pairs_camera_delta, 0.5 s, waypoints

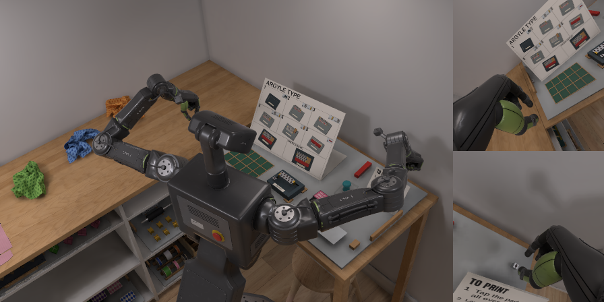R 672 80 1754, 2 79 61, 86 -33 39, 11, tips 15 29 124, 16 65 125, 7 43 74, -10 41 66, -21 39 59. L -136 -141 1836, 12 73 67, -78 49 -39, 5, tips 15 -32 124, 16 -62 126, 6 -43 74, -10 -40 66, -21 -39 60. Base. Camera 1438, -11 -73 -67

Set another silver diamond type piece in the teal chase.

R: position x=+23 y=+57 z=+23 rotation rx=+1.4 ry=+0.1 rz=-0.3 grip=-1 thumb thumb_x=+0 thumb_y=+0 thumb_z=+0 index index_x=-1 index_y=-1 index_z=+1 middle middle_x=-1 middle_y=+0 middle_z=+0 ring ring_x=+0 ring_y=+0 ring_z=+0 little little_x=+0 little_y=+0 little_z=+0 | L: position x=+0 y=+0 z=+0 grip=-1 thumb thumb_x=+0 thumb_y=+0 thumb_z=+0 index index_x=+0 index_y=+0 index_z=+0 middle middle_x=+0 middle_y=+0 middle_z=+0 ring ring_x=+0 ring_y=+0 ring_z=-1 little little_x=+0 little_y=+0 little_z=+0 | base forward=+0 left=+0 turn_left=+0.0
